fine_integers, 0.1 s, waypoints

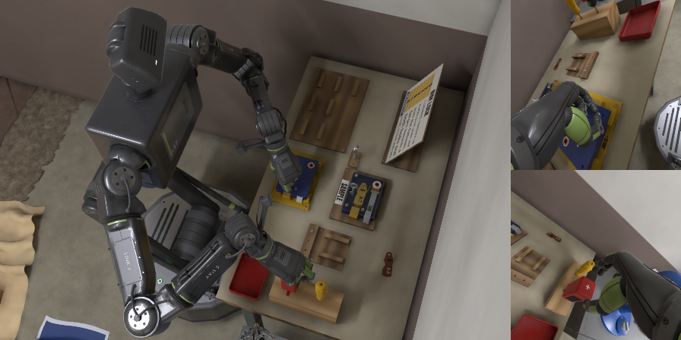R 475 -243 247, -1 0 -100, 100 -3 -1, 59, tips 15 10 124, 23 84 125, 6 84 125, -10 40 66, -22 39 60. L 342 72 45, -8 4 -100, -76 65 9, 0, tips 17 -35 107, 19 -53 108, 7 -45 63, -10 -42 56, -22 -42 51. Base. Camera 669 -725 1755, -22 42 -88, 94 33 -7
47506,-24264,24745,-22475,-21897,97,5865,1460,1009,12439,2328,8389,12546,645,8359,12512,-996,4028,6592,-2169,3896,5957,34241,7159,4522,12926,-28006,-1102,0,1745,-3515,10701,1888,-5345,10807,680,-4518,6286,-999,-4236,5605,-2165,-4197,5101,0,0,0

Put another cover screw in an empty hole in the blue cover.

47482,-24252,24759,-22468,-21894,93,5888,1468,983,12438,2326,8408,12546,644,8336,12484,-1013,4052,6601,-2062,3967,5909,34190,7156,4367,12864,-27991,-1148,58,1859,-4369,10250,2005,-4729,10478,680,-4521,6279,-961,-4112,5722,-2085,-4106,5171,21,-8,-3
